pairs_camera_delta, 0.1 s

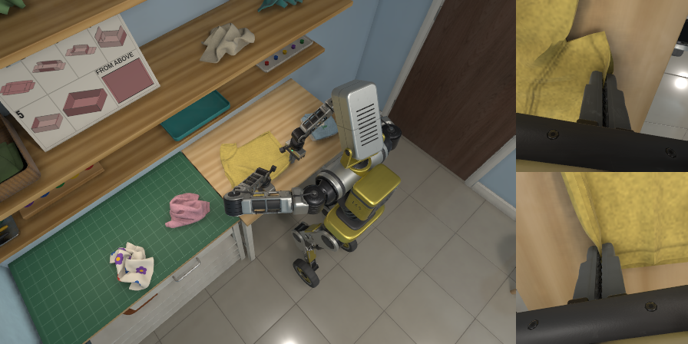R 186 -63 1789, -9 58 81, -64 -66 39, 3. L 45 100 1696, 14 41 90, 64 66 -40, 3. Base. Camera 2303, -3 -50 -86

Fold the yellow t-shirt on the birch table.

R: position x=+11 y=+3 z=-7 rotation rx=+0.6 ry=+0.4 rz=-0.2 grip=-3 | L: position x=+6 y=+10 z=-14 rotation rx=-1.0 ry=+0.1 rz=-0.1 grip=-3 | base forward=+0 left=+0 turn_left=+0.0
